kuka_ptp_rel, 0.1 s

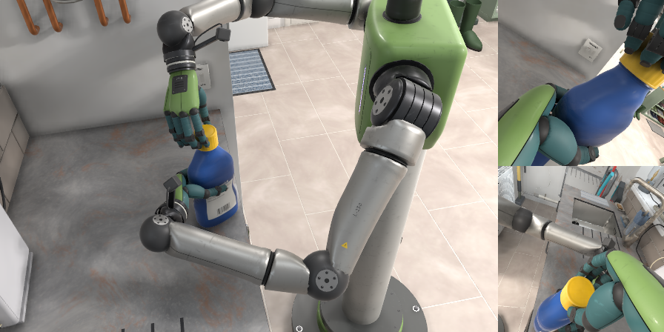R joints 98 -6 -82 65 119 -69 -17, 449 236 1170, -25 0 -97, -1 100 1, 41, tips 13 20 124, 21 76 125, 4 76 125, -12 69 122, -28 85 110. L joints 27 43 -14 84 121 -94 0, 448 235 1029, -67 -66 -34, -70 71 0, 54, tips 16 -11 125, 20 -81 125, 3 -80 125, -13 -80 121, -28 -79 109. Camera 218 959 1761, 14 -72 -68, -99 -15 -5

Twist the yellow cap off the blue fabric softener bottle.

R: PTP_REL {A1 0.05, A2 0.14, A3 0.10, A4 0.07, A5 0.02, A6 -0.12, A7 0.00}
R: GRIP(26.9)
R: SET_thumb({thumb_x -1.9, thumb_y -18.0, thumb_z 8.0})
R: SET_index({index_x 0.0, index_y 12.0, index_z 4.0})
R: SET_middle({middle_x -0.5, middle_y 8.3, middle_z 1.7})
L: GRIP(40.0)
L: SET_little({little_x -0.2, little_y 1.2, little_z -0.1})
